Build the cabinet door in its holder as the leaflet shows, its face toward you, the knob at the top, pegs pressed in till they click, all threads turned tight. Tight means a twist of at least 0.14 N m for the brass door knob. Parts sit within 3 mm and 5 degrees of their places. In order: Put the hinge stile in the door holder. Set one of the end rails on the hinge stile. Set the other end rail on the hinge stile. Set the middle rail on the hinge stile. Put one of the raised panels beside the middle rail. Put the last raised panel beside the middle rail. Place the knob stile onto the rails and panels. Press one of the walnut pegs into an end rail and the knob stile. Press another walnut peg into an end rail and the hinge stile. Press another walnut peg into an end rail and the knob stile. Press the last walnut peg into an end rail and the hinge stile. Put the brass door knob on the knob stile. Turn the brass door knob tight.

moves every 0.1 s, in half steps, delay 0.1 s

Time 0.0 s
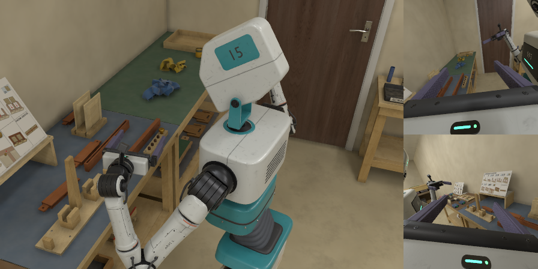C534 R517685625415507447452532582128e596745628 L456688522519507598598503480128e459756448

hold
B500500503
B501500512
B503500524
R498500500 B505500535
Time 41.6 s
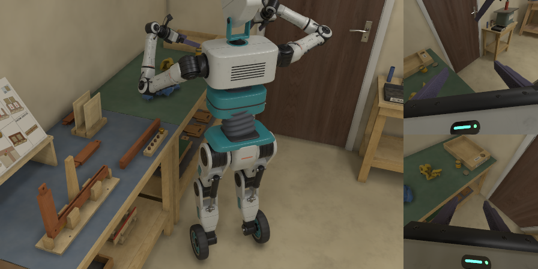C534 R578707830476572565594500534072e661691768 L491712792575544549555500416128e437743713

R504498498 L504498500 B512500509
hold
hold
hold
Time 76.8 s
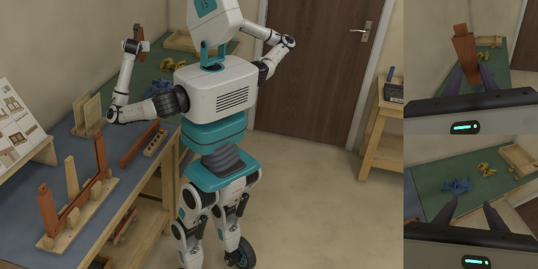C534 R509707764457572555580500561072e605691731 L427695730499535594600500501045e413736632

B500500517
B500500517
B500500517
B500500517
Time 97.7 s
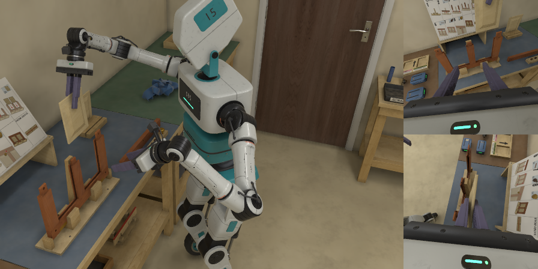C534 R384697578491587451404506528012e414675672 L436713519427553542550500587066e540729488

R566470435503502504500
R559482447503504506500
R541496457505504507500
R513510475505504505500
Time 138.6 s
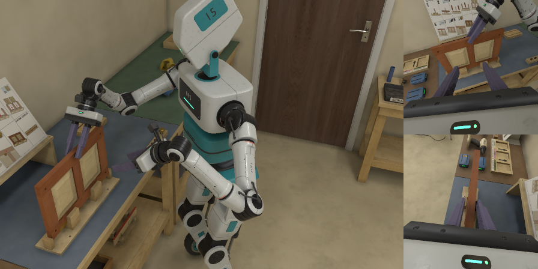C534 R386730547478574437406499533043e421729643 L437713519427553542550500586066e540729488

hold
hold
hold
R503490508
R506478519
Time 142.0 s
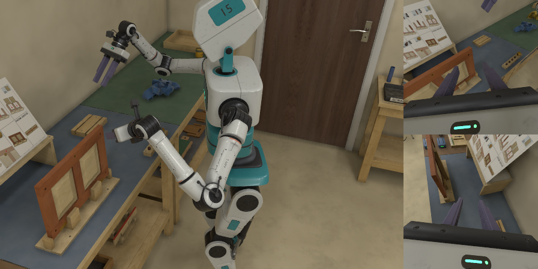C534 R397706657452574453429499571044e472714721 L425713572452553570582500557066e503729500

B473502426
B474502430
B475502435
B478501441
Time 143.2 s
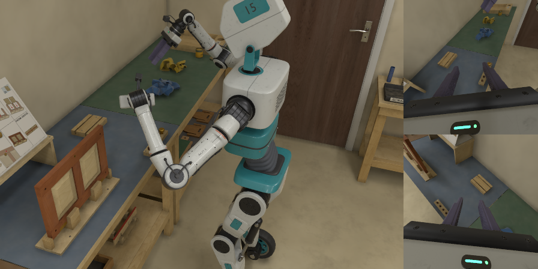C534 R443706708438574475463499593044e532714738 L436713619483553583598500520066e481729521

L500500500
hold
hold
L500502500500500500462
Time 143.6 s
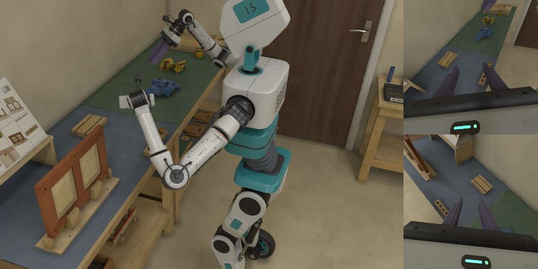C534 R443706708438574475462500592044e531714738 L436713619483553583598500520066e481729520

L503516506498500500500
L505534513496500500500
L508552519494500499500
L509568523492500499500
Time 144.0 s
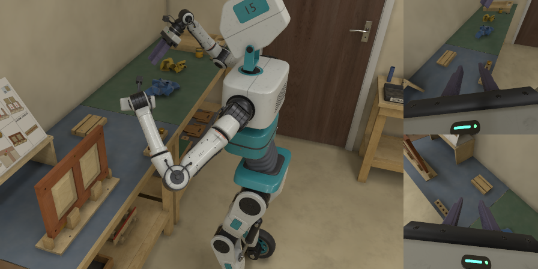C534 R443706708438574475462499592044e531714738 L436718621483555582598500520032e481731521

L513584528490500497500
L516596534488502497500
L518602536486502498500
L518604534486500498500e510536521
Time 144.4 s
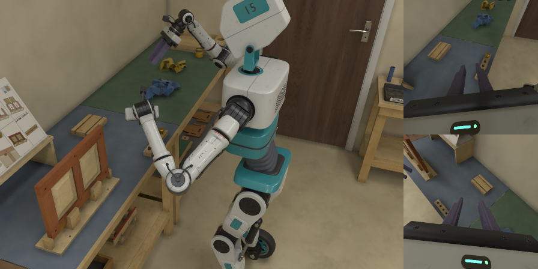C534 R443706708438574475462499592044e531714738 L439738628485562577598500519028e484736522

L516604534486500496500
L514604534484500496500
L512600534486502498500
L510594531488502499500
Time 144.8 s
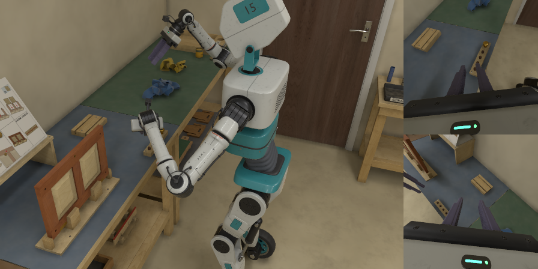C534 R443706708438574475462499592044e531714738 L443761635487570570598500519028e485743527

L505582527490500499500
L501566522492500499500
L500550516
L501534510498500500500
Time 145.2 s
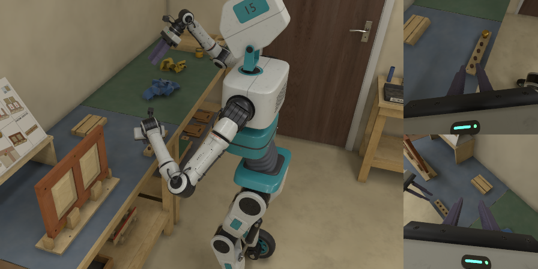C534 R443706708438574475462499592044e531714738 L444778641488575565598500518028e486749534

L500516504
hold
hold
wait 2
L499508506
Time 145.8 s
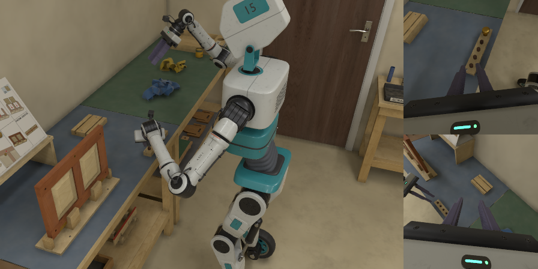C534 R443706708438574475462499592044e531714738 L444781642488575565598500518028e487751535

L498518514498498500500
L495526522
L495530524
L497530524
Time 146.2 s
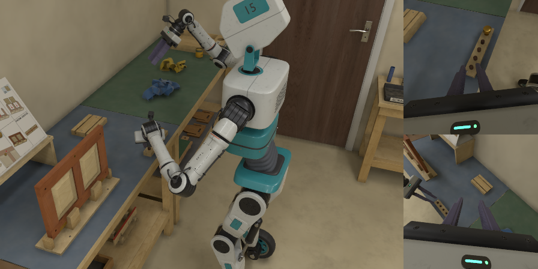C534 R443706708438574475462499592044e531714738 L443785646488576564598500518028e486752538

L495526522
L496520516
L497512510
L499504506
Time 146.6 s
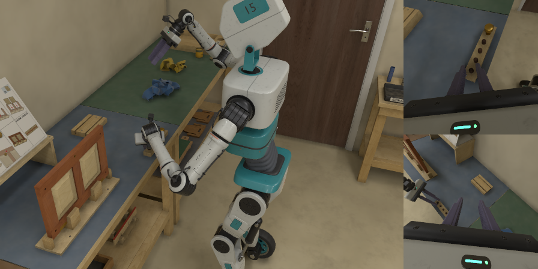C534 R443706708438574475462499592044e531714738 L442790650488576564598500518028e487755542

hold
hold
hold
L500500500500500500472
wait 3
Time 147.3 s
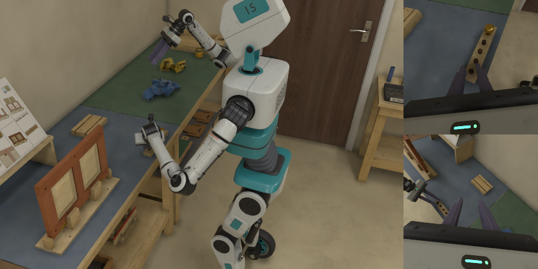C534 R443706708438574475462499592044e531714738 L442791650488576564598500519028e487755543

hold
hold
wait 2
L500484500
L500466498500498498500
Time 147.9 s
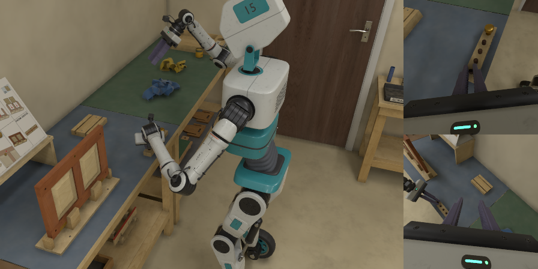C534 R443706708438574475462499592044e531714738 L442791650488576564598500519013e487755543

L498458496501488492500
L495456491504476486500
L492454479506466481500e507504495
L488456464509458475500
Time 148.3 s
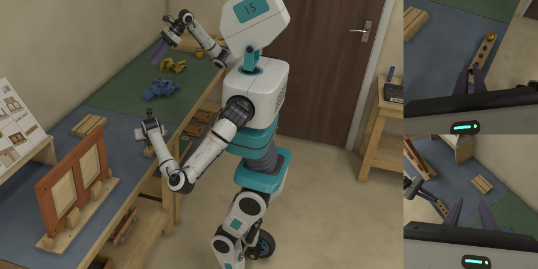C534 R443706708438574475462499592044e531714738 L442781649485575564595492531013e486754542

L485458454509454473500
L484460446509452473500
L481462437511452473500
L480466431511454473500
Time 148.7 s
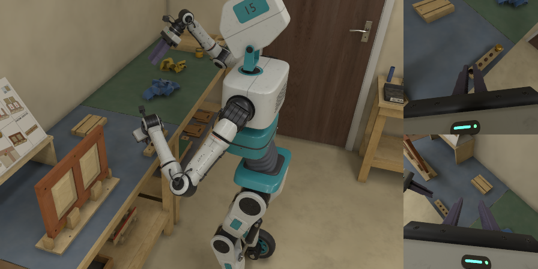C534 R443706708438574475462500592044e531714738 L439772640479574563578474557013e488754538

L479468427513454473500
L477470423513452473500e526496465
L475470419513454473500e528496467
L476472417515454474500
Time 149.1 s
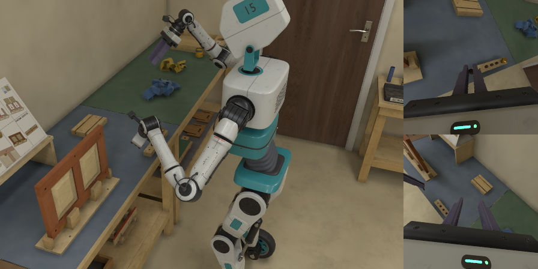C534 R443706708438574475462500592044e531714738 L433764621470573562541451577013e495752528

L476472415515454474500
L474474412515454474500
L472474410517454476500
L473476408517452476500e524502487
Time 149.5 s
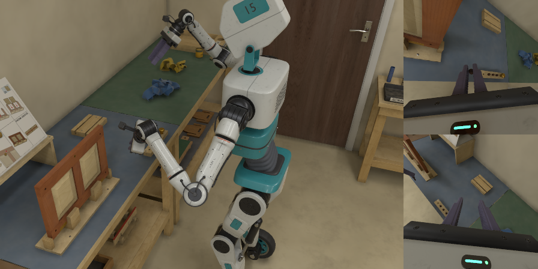C534 R443706708438574475462500592044e531714738 L428758602463572559502437578013e502751521

L473476408517454476500
L473476408519454476500
L471476406519454476500
L471476408521454476500
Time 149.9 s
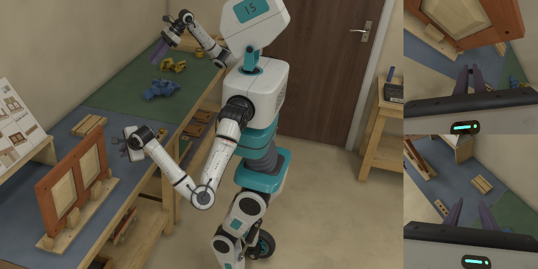C534 R443706708438574475462500592044e531714738 L422752581456571556464430561013e505751519

L469478408521454478500
L471478406521454478500
L471478406523454479500e492492497
L469478408522454481500e488492499
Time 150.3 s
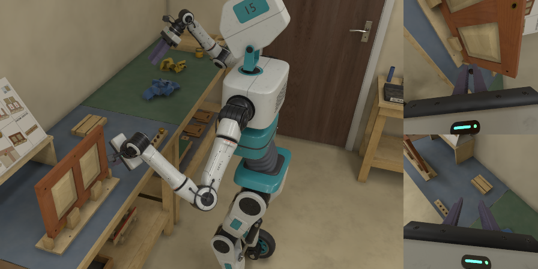C534 R443706708438574475462500592044e531714738 L416748563450570552438430535013e506750517

L468478410522454481500
L468478410524454481500
L468480412526454481500
L468480416526454483500
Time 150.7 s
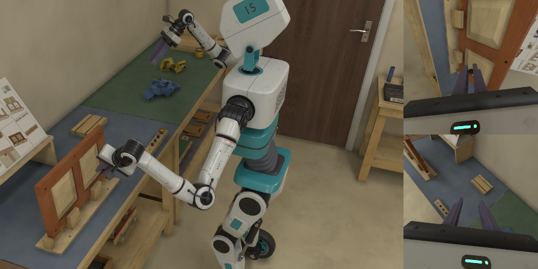C534 R443706708438574475462499592044e531714738 L410743542444569547421438497013e503747516

L466480417526454483500
L465480419526454483500
L465482423526454485500
L464484427528454485500
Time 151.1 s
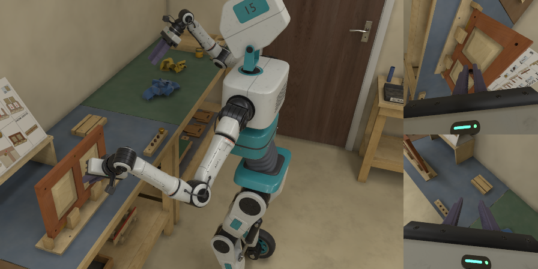C534 R443706708438574475462499592044e531714738 L402738524439568541422454458013e499741514

L463486435528454487500
L461488441528454487500e476476501
L458490451528456487500
L458492463527460489500
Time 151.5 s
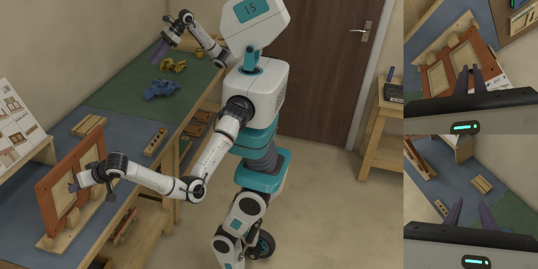C534 R443706708438574475462499592044e531714738 L394735509433567533439476425013e494735512

L462496477523464493500
L467498490519470494500
L474500499515478496500
L482500500510486499500
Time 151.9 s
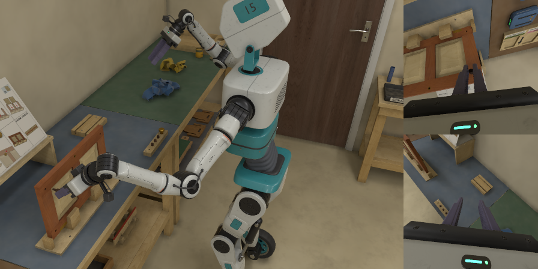C534 R443706708438574475462499592044e531714738 L386734503430566527460495408013e489730513

L490500501506494501500
hold
hold
hold
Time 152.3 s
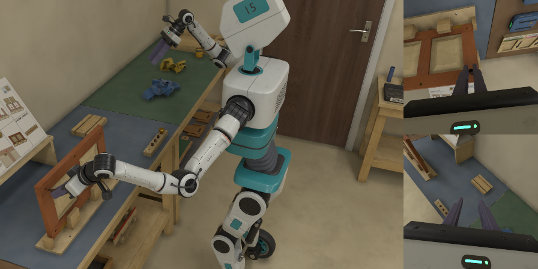C534 R443706708438574475462499592044e531714738 L383734503429565526466500406013e488730514

L498500502
L494502503
L490502503500498502500
L490502503
L489502505
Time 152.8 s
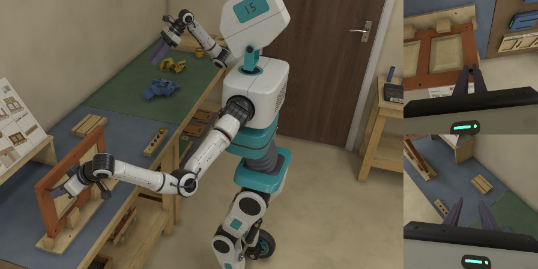C534 R443706708438574475462499592044e531714738 L381734504428565525467500406013e488730514

L489500505
L490500503
L490500503
L492500503
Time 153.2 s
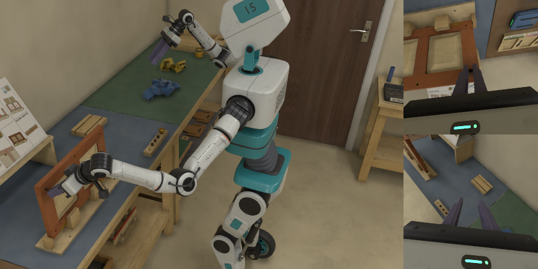C534 R443706708438574475462499592044e531714738 L379735505428565525467500406013e487729515

L490500503
L490500503
hold
hold
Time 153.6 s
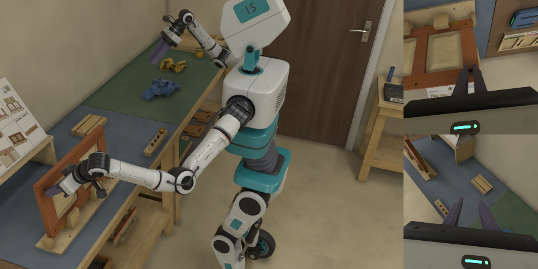C534 R443706708438574475462499592044e531714738 L378735505428565525467500406013e486728515

hold
L494500503502500502500
L489500505
L487500505
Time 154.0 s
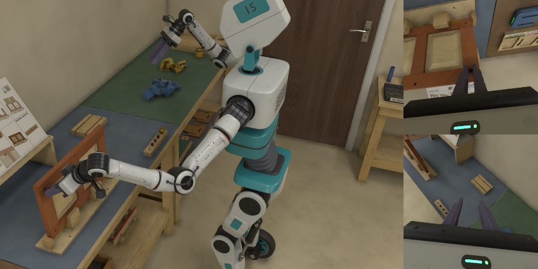C534 R443706708438574475462499592044e531714738 L377735505428564526467500406013e485728515

L487500505
L485502504
L483502506
L481502508
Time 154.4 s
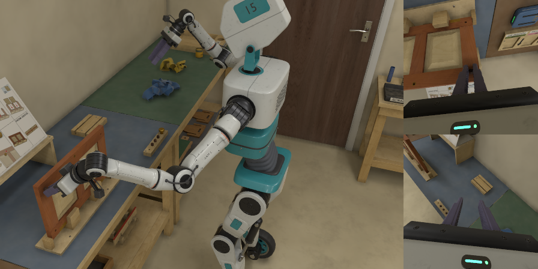C534 R443706708438574475462499592044e531714738 L376735506428565526467500406013e484727515

L479502508502500502500
hold
hold
L494502503
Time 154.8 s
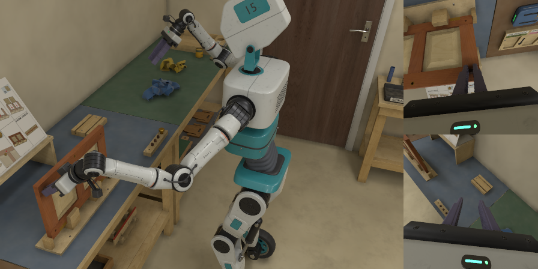C534 R443706708438574475462499592044e531714738 L375735506428565526466501406013e483726516

L498502500
L504502498
L508502499
L506502499
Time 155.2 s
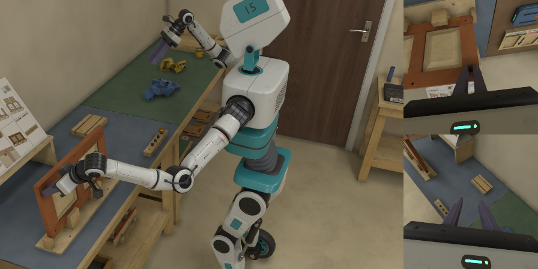C534 R443706708438574475462499592044e532714738 L375735506427564526467501406013e484727516

hold
hold
hold
L502500500500500500515
hold
